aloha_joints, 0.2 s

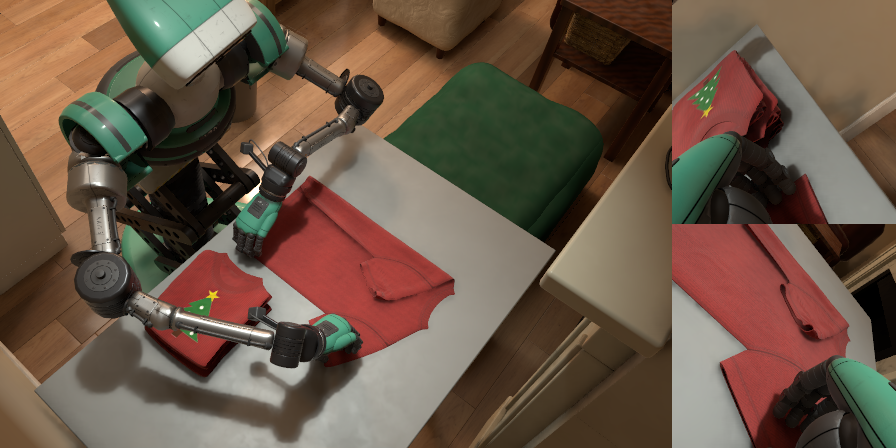R joints 98 44 -82 70 116 -66 -73, 648 -186 796, 16 1 -99, 4 100 2, 26, tips 15 26 124, 21 67 125, 4 67 125, -12 68 122, -28 70 109. L joints 76 27 -70 124 72 -71 -4, 349 -88 796, 0 0 -100, 4 100 0, 25, tips 15 -26 124, 21 -67 125, 3 -67 125, -13 -68 121, -28 -69 109. Torso joints 127. Base. Camera 897 -595 1952, -31 47 -83, 79 61 5
[1.326, 0.475, -1.222, 2.158, 1.250, -1.244, -0.074, 0.26, 0.015, -0.026, 0.124, 0.021, -0.067, 0.125, 0.003, -0.067, 0.125, -0.013, -0.068, 0.121, -0.028, -0.069, 0.109, 1.710, 0.776, -1.440, 1.220, 2.023, -1.151, -1.274, 0.27, 0.015, 0.026, 0.124, 0.021, 0.067, 0.125, 0.004, 0.067, 0.125, -0.012, 0.068, 0.122, -0.028, 0.070, 0.109, 0.127, 0.000, 0.000, 0.000]

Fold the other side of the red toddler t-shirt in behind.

[1.322, 0.480, -1.224, 2.156, 1.250, -1.241, -0.080, 0.20, 0.015, -0.031, 0.124, 0.021, -0.062, 0.125, 0.003, -0.063, 0.125, -0.013, -0.064, 0.121, -0.028, -0.064, 0.109, 1.704, 0.769, -1.440, 1.209, 2.024, -1.150, -1.281, 0.21, 0.015, 0.031, 0.124, 0.021, 0.063, 0.125, 0.004, 0.063, 0.125, -0.012, 0.063, 0.122, -0.028, 0.065, 0.109, 0.126, 0.000, 0.000, 0.000]
